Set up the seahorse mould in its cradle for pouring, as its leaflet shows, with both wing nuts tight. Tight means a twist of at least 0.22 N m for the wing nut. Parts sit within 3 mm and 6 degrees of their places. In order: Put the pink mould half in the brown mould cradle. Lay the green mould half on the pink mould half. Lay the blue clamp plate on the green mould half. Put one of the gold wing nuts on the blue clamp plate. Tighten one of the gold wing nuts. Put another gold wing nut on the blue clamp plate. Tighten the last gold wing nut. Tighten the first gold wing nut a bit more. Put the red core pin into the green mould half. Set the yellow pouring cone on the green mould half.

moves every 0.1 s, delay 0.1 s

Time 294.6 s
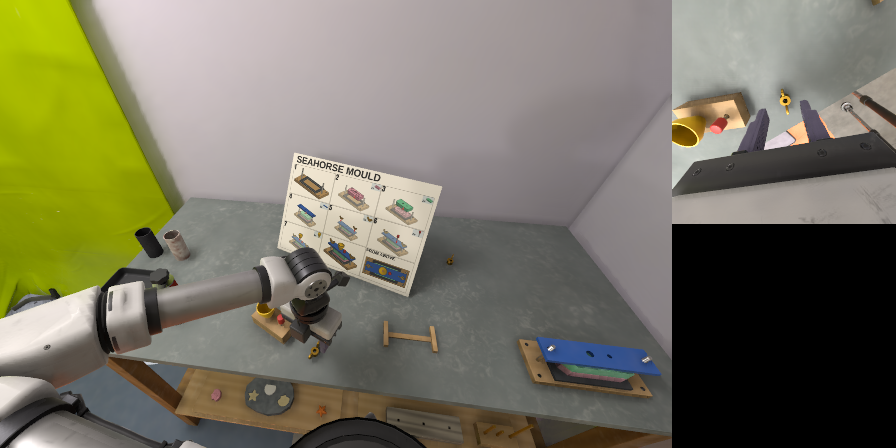C540 R489640318500600500586500449044e417559267

R500523497
R500526498
R500523499
R500514500500500501500
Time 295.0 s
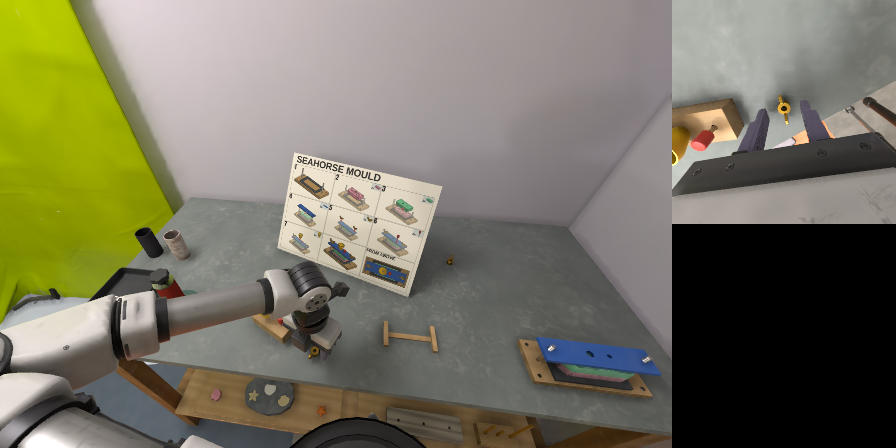C540 R489649317501600500586500449044e417563268

hold
hold
R500499499500500500460
R500500500500500500460
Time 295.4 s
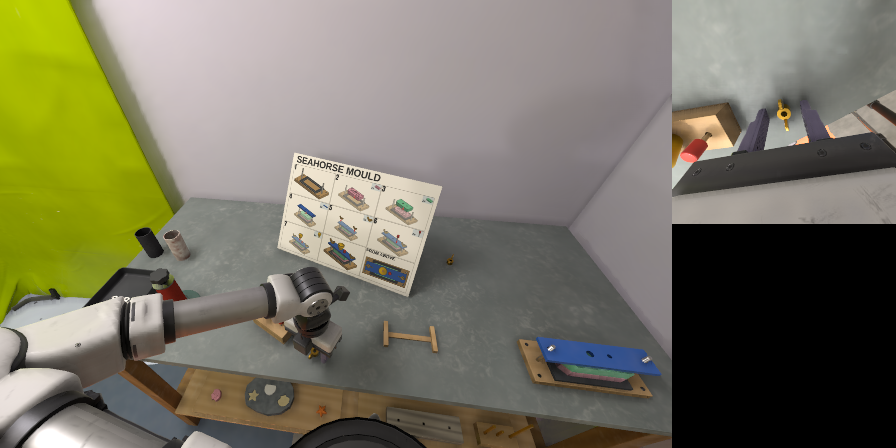C540 R489651317500600500586500449044e417564270

R500500500500500500460
hold
hold
R500500500500500500468
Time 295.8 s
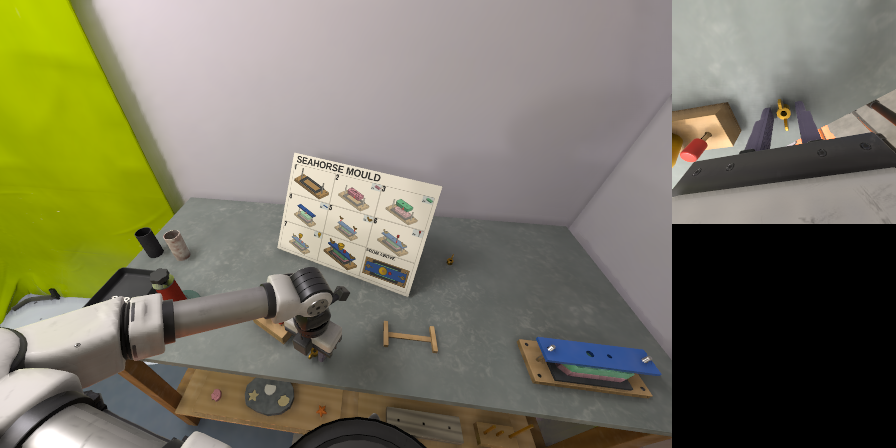C540 R489651317500600500586500449025e417564270

hold
hold
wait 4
R501486500
R503473501
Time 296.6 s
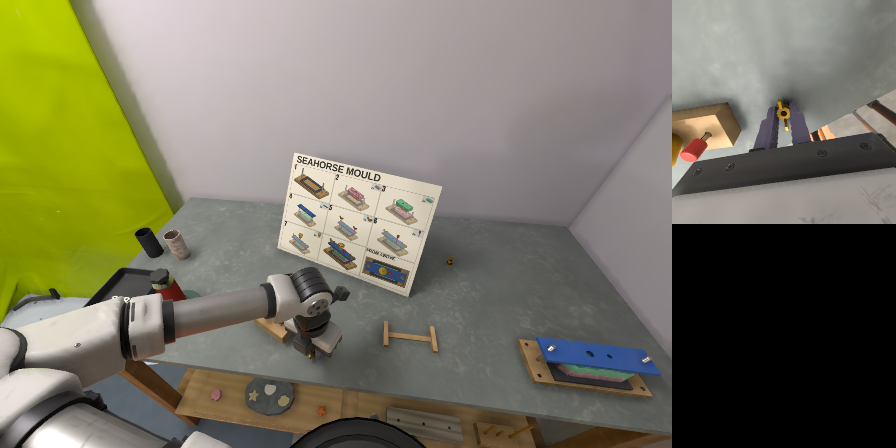C540 R489651317500600500586500449017e417564270

R512472503
R525478505
R542485508
R555489509500500499500
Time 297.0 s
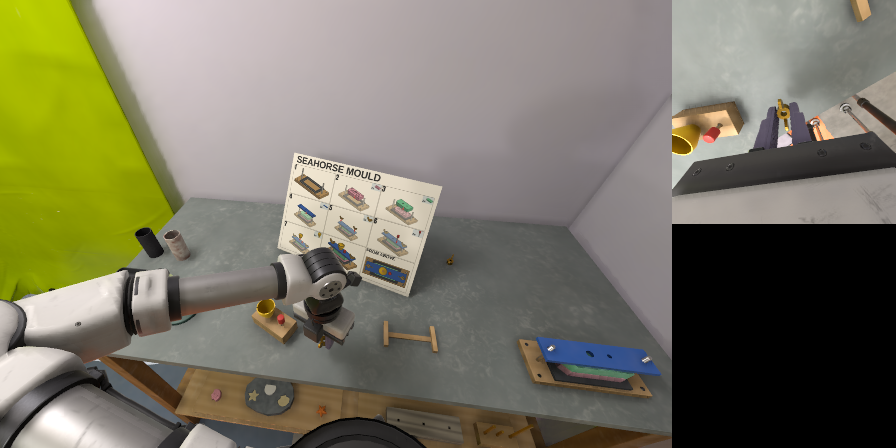C540 R496640319499600500586501449017e419558274

R562491505
R564491500
R563491496
R563491495e551500553
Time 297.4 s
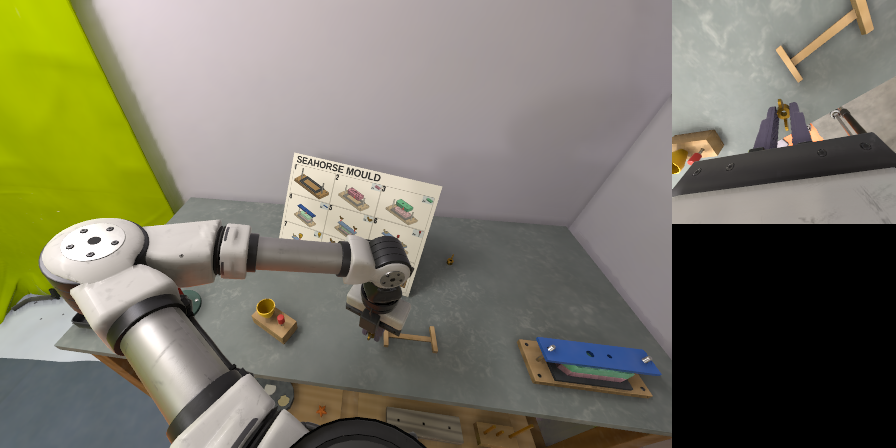C540 R523636320500600500586500449017e434557301

R563491494e557500548
R563492494e561498542
R563491493e563499536
R563491493
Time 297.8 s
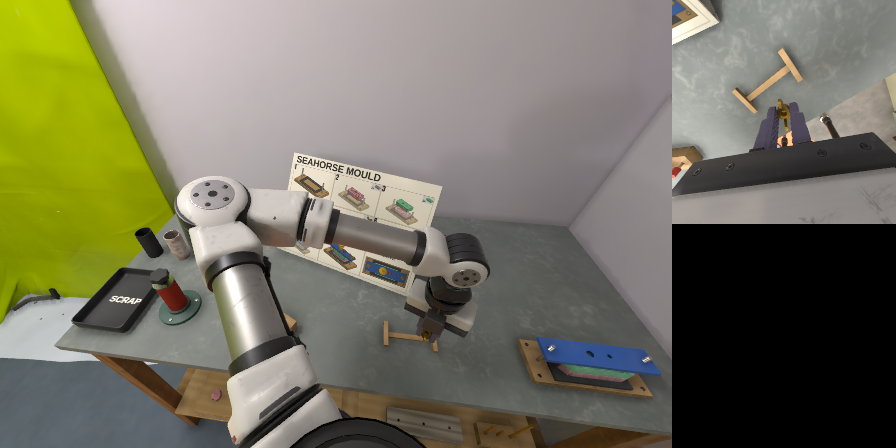C540 R550632318500600499586500449017e458557323

R563492494
R563492494
R563493494501500499500
R562495494
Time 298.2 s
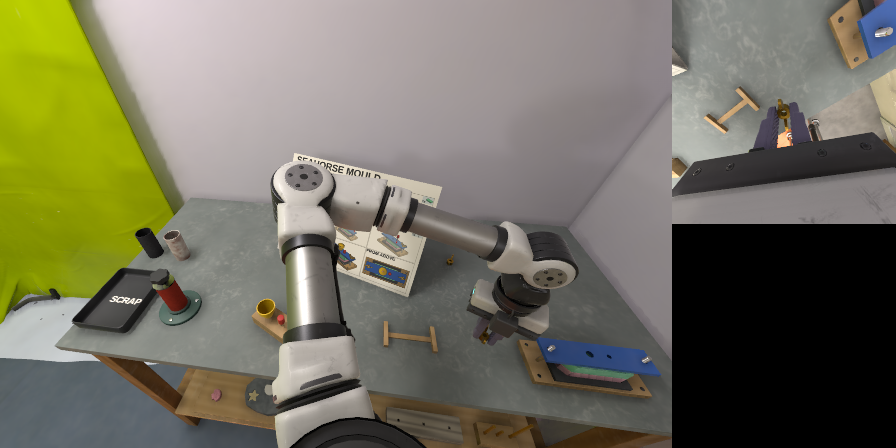C540 R581629315500600500586500449017e494556335

R561498495
R558501496
R546502497
R532502498
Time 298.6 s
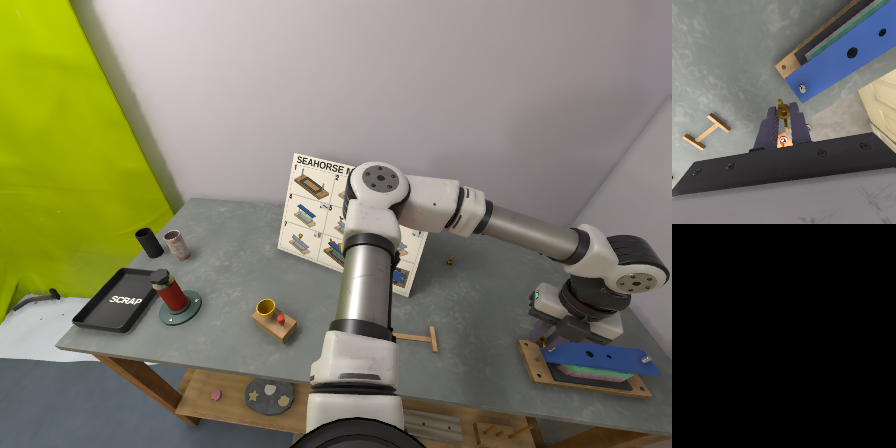C540 R603628313500600500586500449017e514557335

R516501500
hold
hold
hold
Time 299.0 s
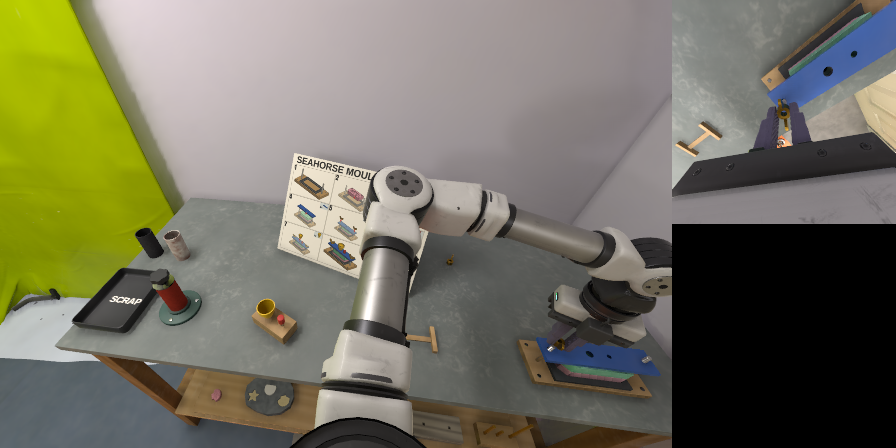C540 R609629312500600500586500449017e522558334

hold
hold
R500506500
R501511500
R501514500
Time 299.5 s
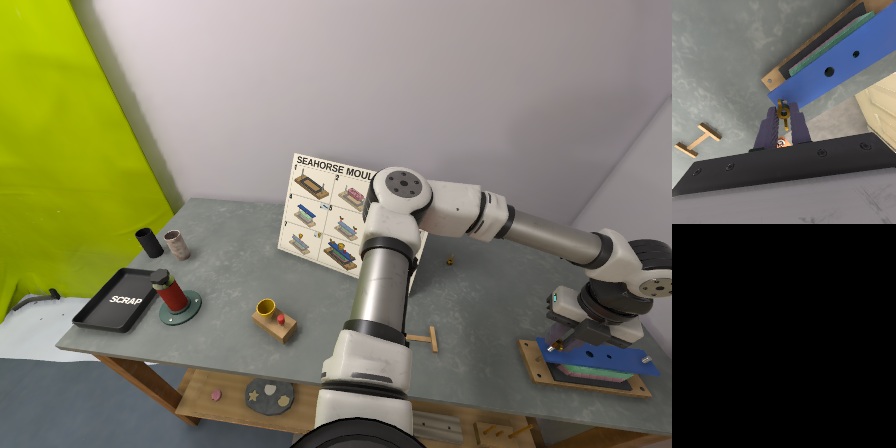C540 R609630312500600500586500449017e522559334

R500513500
R500508501
hold
hold
R500503501500521500500
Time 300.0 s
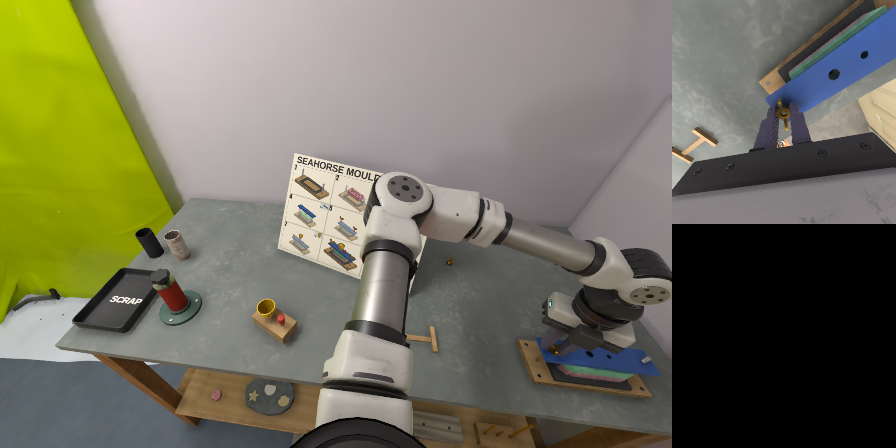C540 R609634312500600500586500449017e523561334

R500503501500543501500
R500503501500552501500
R500503501500549501531
R500503501500531500500
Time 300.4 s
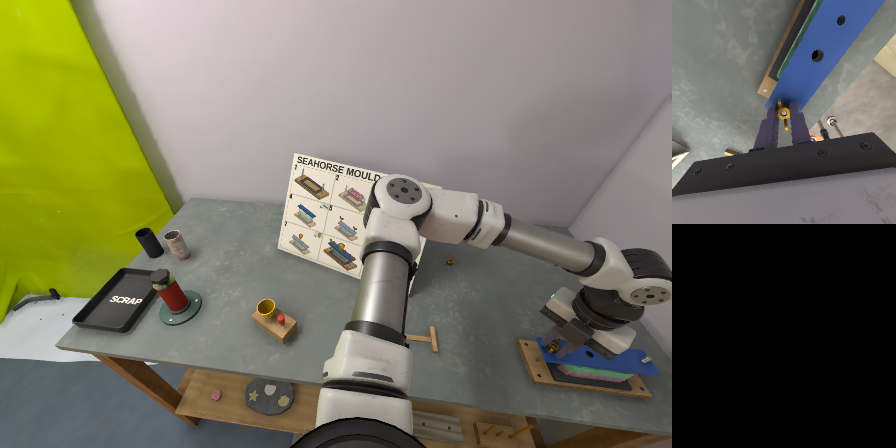C540 R609634313500600500543500410017e523563335

R500503501500512500500
hold
hold
R501500500
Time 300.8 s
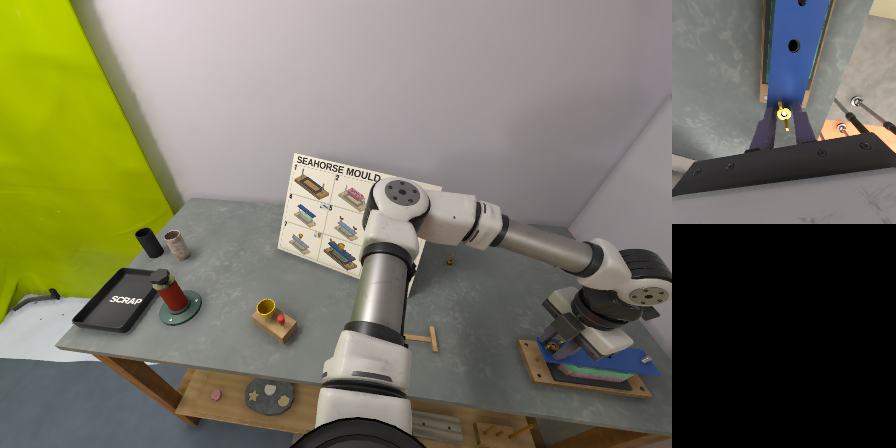C540 R609635313500600500525500403031e523564335

hold
hold
R499499500
R496498503
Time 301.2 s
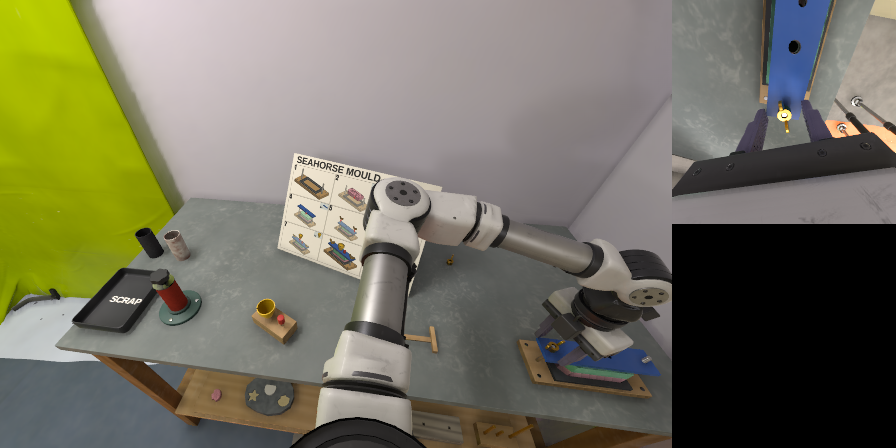C540 R609635313500600500525500403048e523564335

R491496507
R483497510e480502504
R478499512e476502504
R484500517
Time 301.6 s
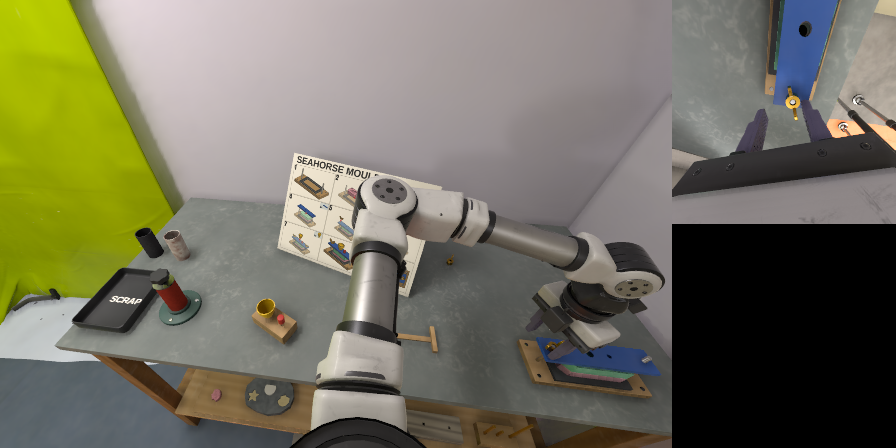C540 R604633316500600500525500403048e518563336

R495500523
R511501523
R524501518
R530500504
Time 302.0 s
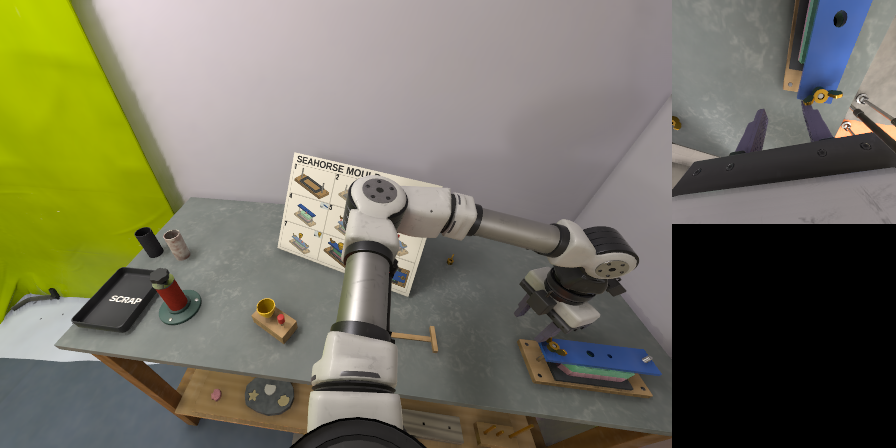C540 R605633324500600500525500403048e515564336

R529500492
R518500480500500500500
R504500474
R488500476
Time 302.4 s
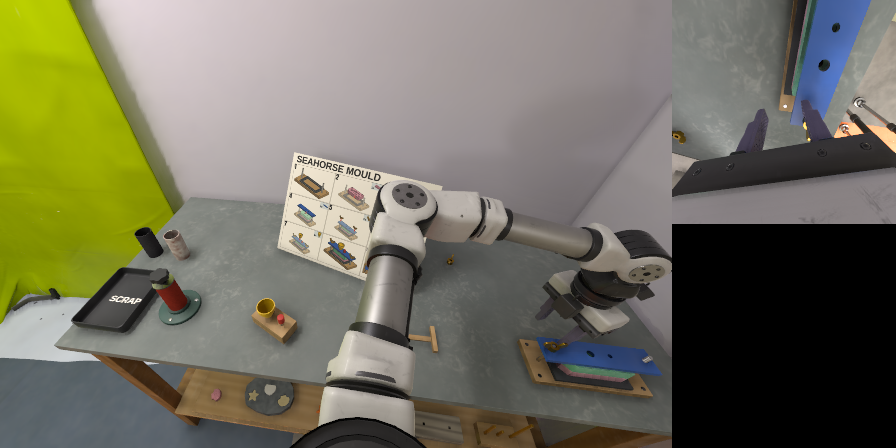C540 R614633319500600500525500403047e526564334

R476500482
R470500494
R470500507
R481500519
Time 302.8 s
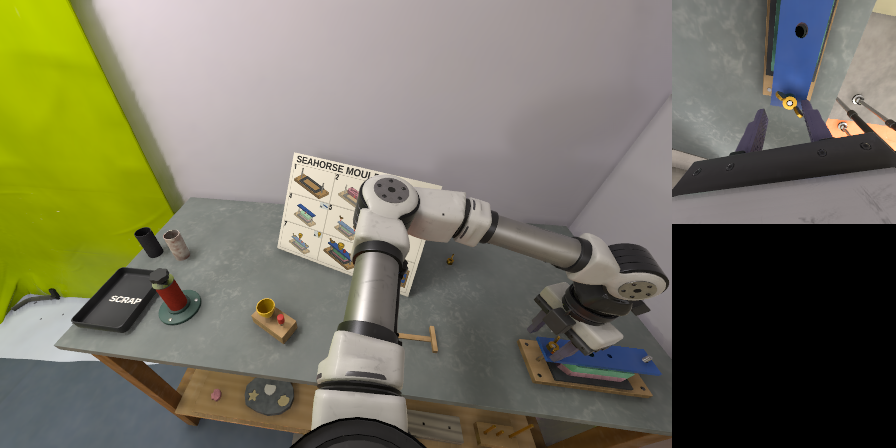C540 R604633315500600500525500403048e519563335

R496500526
R512500525
R524500519
R530500506
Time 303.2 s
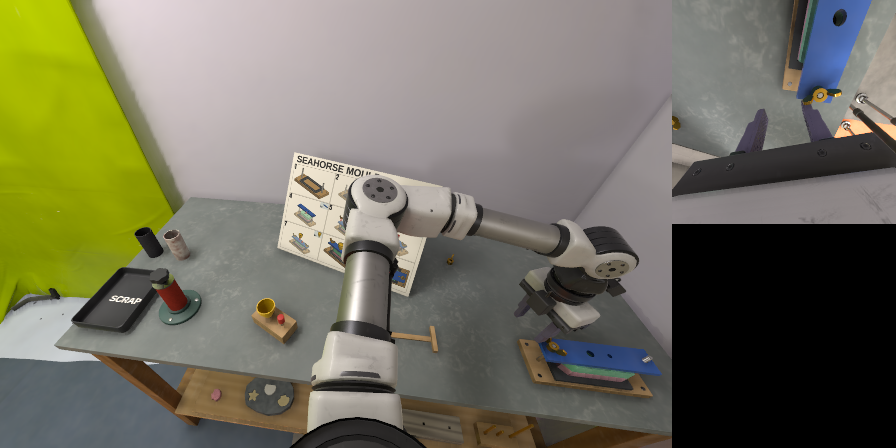C540 R606633325500600500525500403048e517564336

R529500493
R518500481
R505500474
R489500475
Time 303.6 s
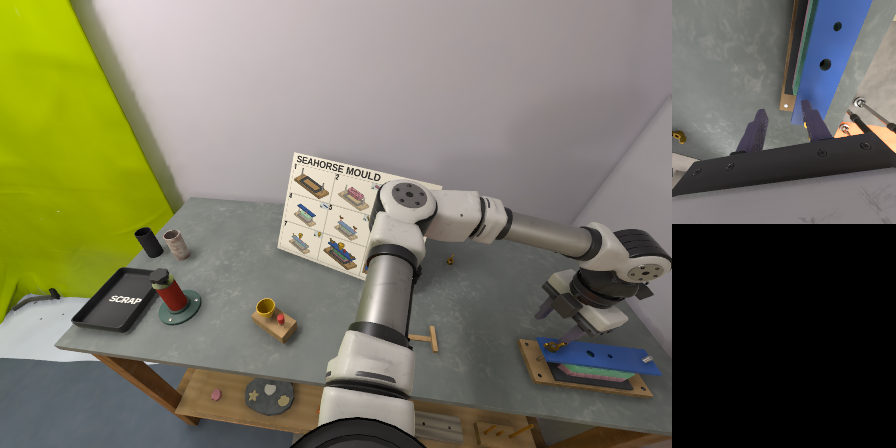C540 R614633321499600500525500403047e525564334

R477500481
R471500494
R470500506
R481500518
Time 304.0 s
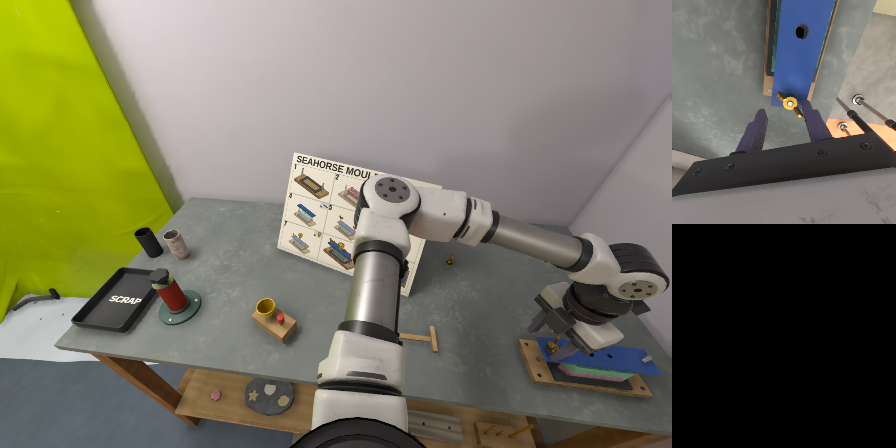C540 R603633315500600500525500403048e516562336

R494500525
R510500525
R523500519
R530500506
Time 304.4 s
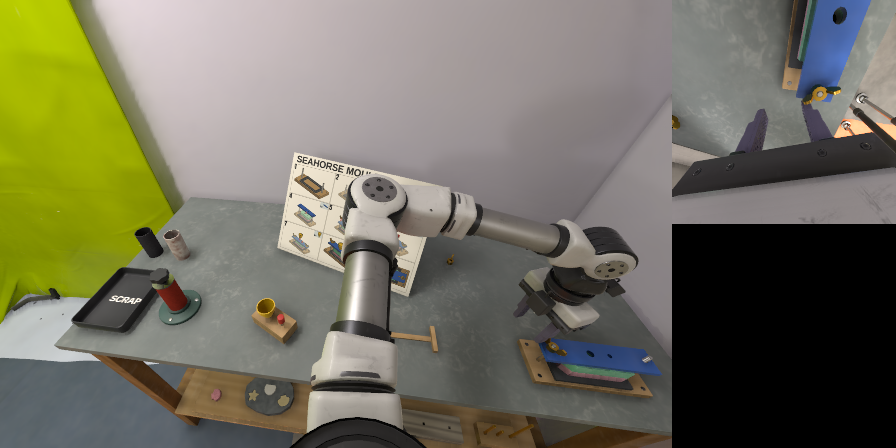C540 R606633325500600500525500403048e517563336

R529500494
R520500482
R507500475
R491500475
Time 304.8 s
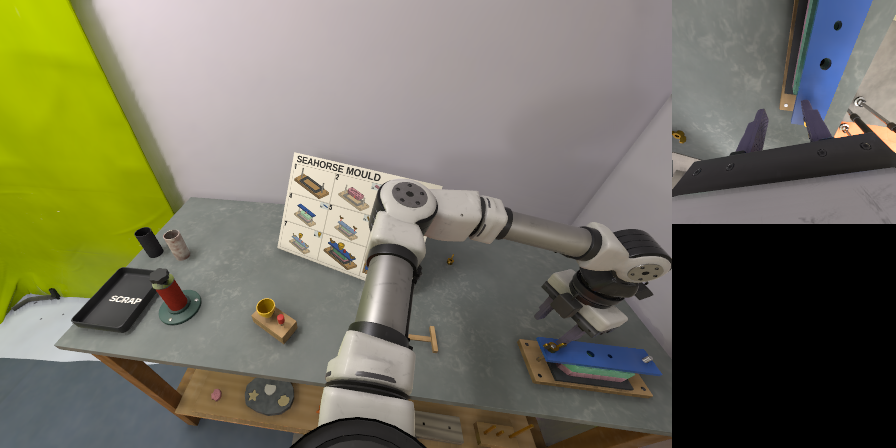C540 R614633321499600500525500403047e525564334

R478500480
R470499493
R470499505e469501506
R480500517
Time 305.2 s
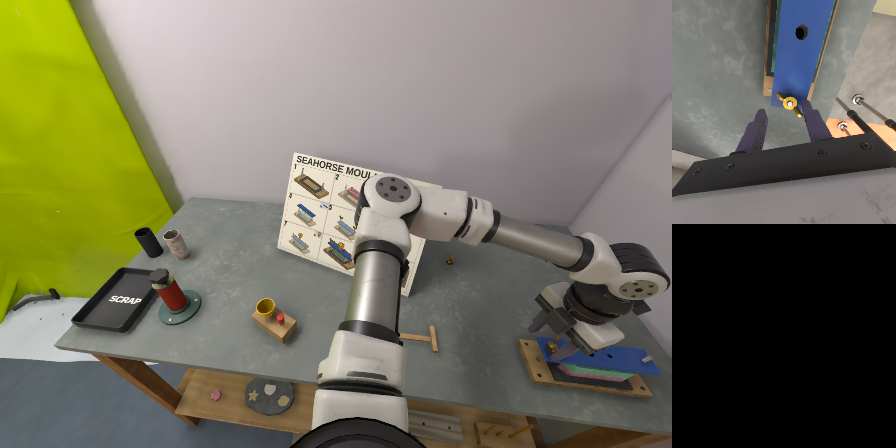C540 R604633315500600500525500403048e519562335

R493501525
R509501526
R522500520
R529500507
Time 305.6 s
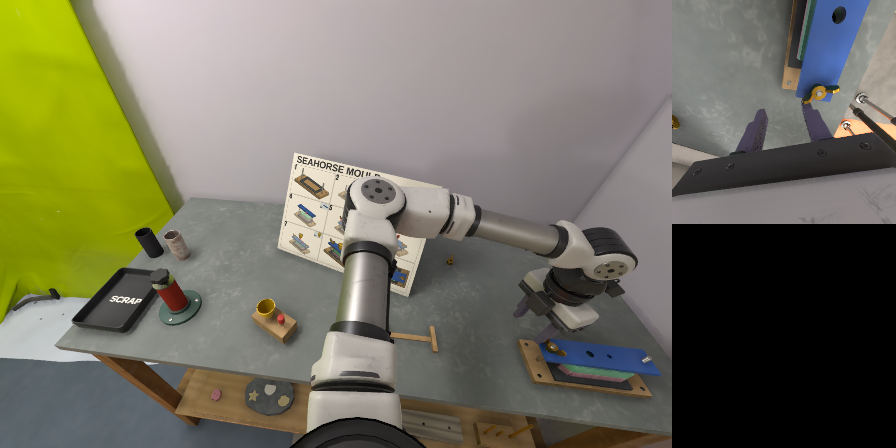C540 R604633324500600500525500403048e514564336

R530500496
R521500483
R508500476
R491500477
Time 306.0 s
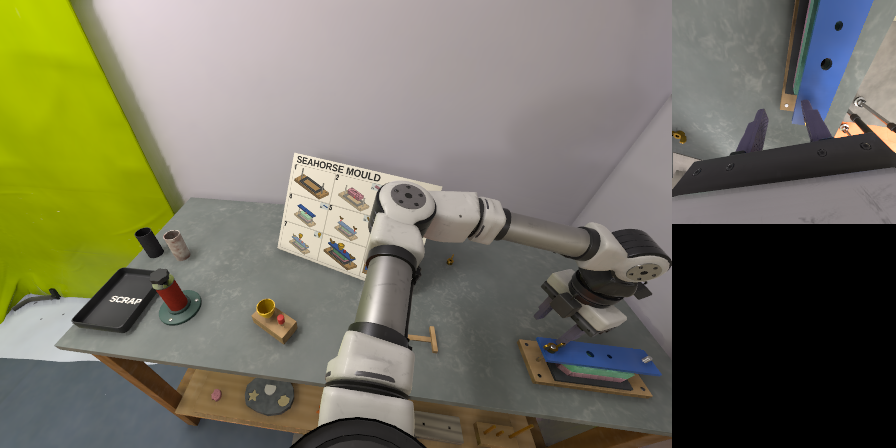C540 R614633320499600500525500403047e526565334

R481500482
R484500490
hold
hold
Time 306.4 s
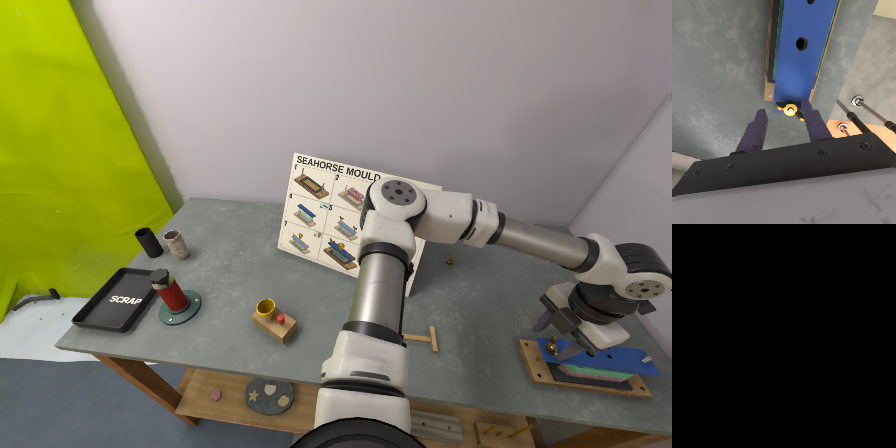C540 R608633314500600500525500403048e522564335

hold
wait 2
R499500501
hold
hold
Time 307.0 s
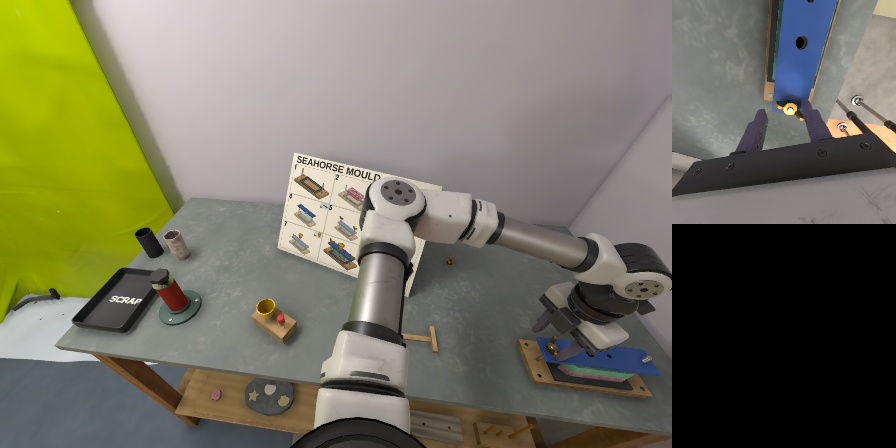C540 R608633315500600500525500403048e521564335

hold
R500486502
R499474505501498499496
R495473519503490497500
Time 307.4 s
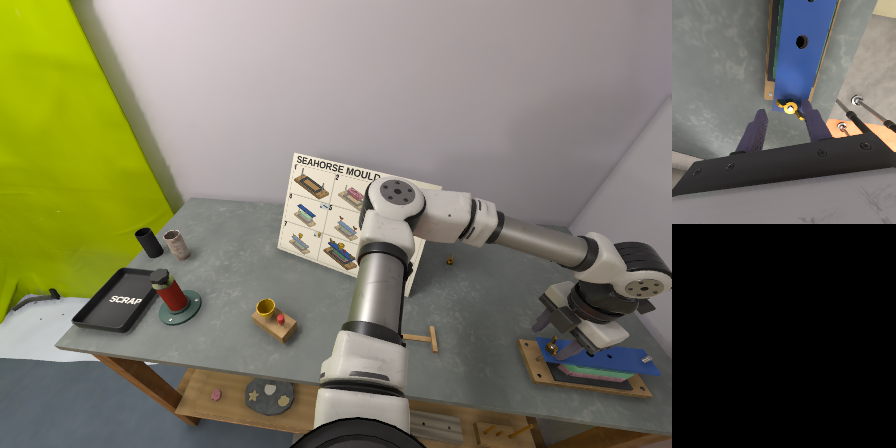C541 R608630315500600500525500403048e520561335

R491482535505483495500
R486494550505480494500
R481505558505481494500
R478513561505483495500
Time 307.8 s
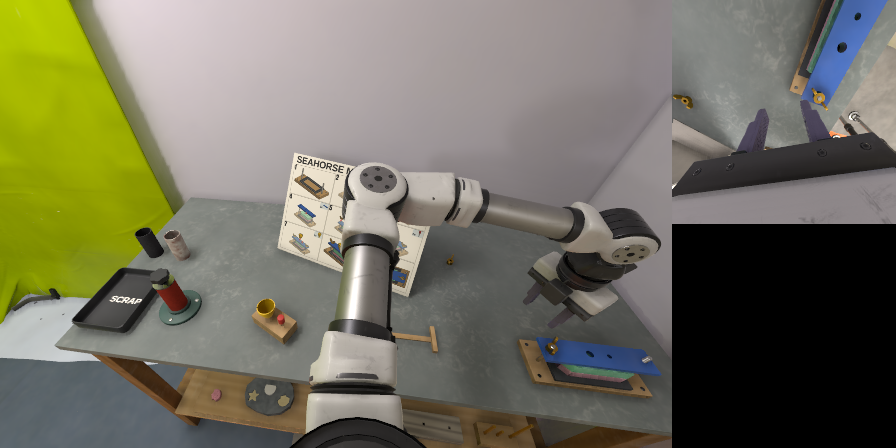C540 R603624332506600508549504413044e508558336

R477518560504486495500
R477521559503487495500
R476522559504486494500
R477522558504486494500
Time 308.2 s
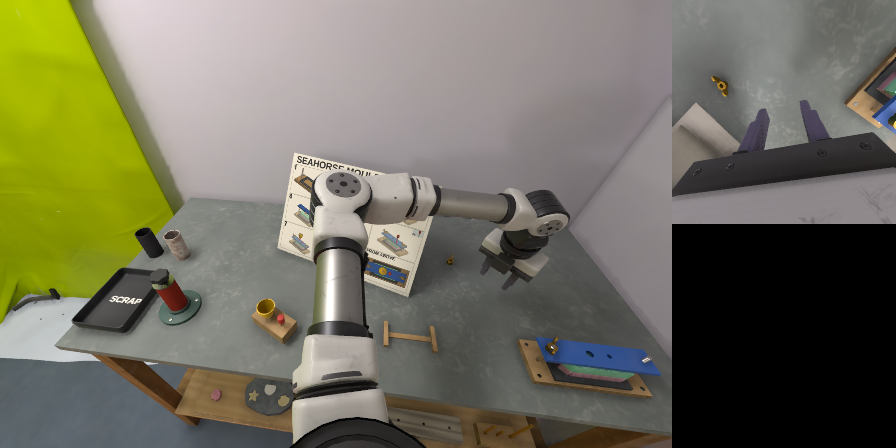C540 R595630355511598514565504424044e499562336

R478521555503487494500
R482517544503489495500
R487512530502492497500
R494506515
